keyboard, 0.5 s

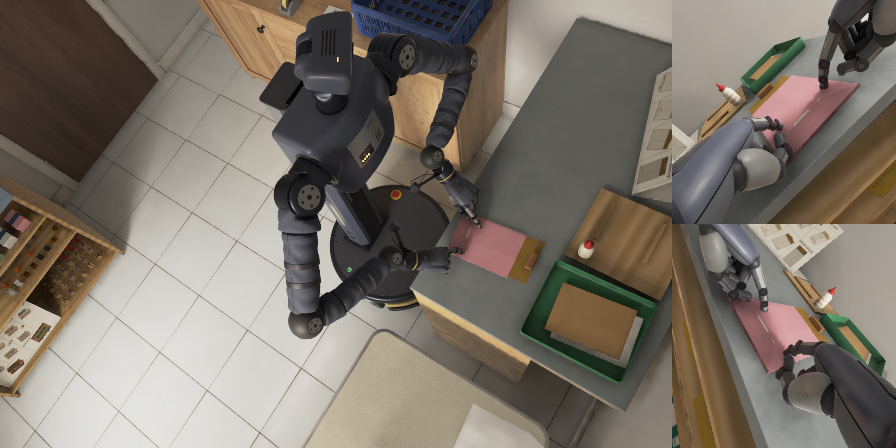R -90 1656 512, 18 98 2, 98 -18 12, 0, tips 33 78 94, 28 111 121, 5 40 64, -10 38 59, -22 37 54. L -5 1661 673, 14 97 -17, -65 23 72, 0, tips 33 -78 94, 28 -116 119, 6 -40 64, -10 -37 59, -22 -38 54. Base. Camera 2454, -23 90 37, 97 25 0

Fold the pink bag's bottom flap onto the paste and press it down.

R> a34 w7 e1 index 0 -1 0 L> a31 w5 e1 index 1 3 1
